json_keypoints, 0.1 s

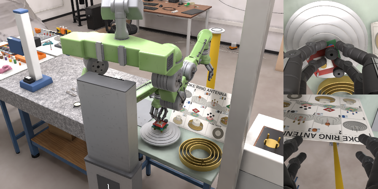R 589 -214 344, 0 0 -100, 0 100 0, 100, tips 18 -58 146, 18 58 147, -18 58 147, -18 -58 147. L 349 -38 124, 0 0 -100, 90 -44 0, 15, tips 18 15 146, 18 -15 147, -18 -15 147, -18 15 146. Base. Camera -971 -641 1139, 76 41 -50, 47 -88 -2
{"right": {"points": [589.6, -214.4, 464.4, 589.4, -274.4, 344.4, 589.5, -154.4, 344.4], "thumb": [18.4, -58.1, 146.4], "index": [18.4, 57.9, 146.9], "middle": [-18.4, 57.9, 146.9], "ring": [-18.4, -57.9, 146.9]}, "left": {"points": [349.1, -38.6, 244.2, 364.1, -46.1, 124.2, 333.0, -30.8, 124.3], "thumb": [18.1, 15.4, 146.1], "index": [18.4, -15.2, 146.5], "middle": [-18.4, -15.4, 146.5], "ring": [-18.4, 14.9, 146.5]}, "base": [0.0, 0.0, 0.000]}

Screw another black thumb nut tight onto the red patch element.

{"right": {"points": [589.8, -213.2, 464.6, 589.7, -273.5, 344.6, 589.7, -153.1, 344.5], "thumb": [18.4, -58.3, 147.1], "index": [18.4, 58.2, 146.9], "middle": [-18.4, 58.2, 146.9], "ring": [-18.4, -57.5, 146.9]}, "left": {"points": [349.6, -37.4, 244.8, 365.3, -36.0, 124.7, 332.5, -39.1, 124.9], "thumb": [18.1, 14.4, 146.1], "index": [18.4, -14.3, 147.3], "middle": [-18.4, -14.4, 146.5], "ring": [-18.4, 13.9, 146.5]}, "base": [0.0, 0.1, 0.001]}
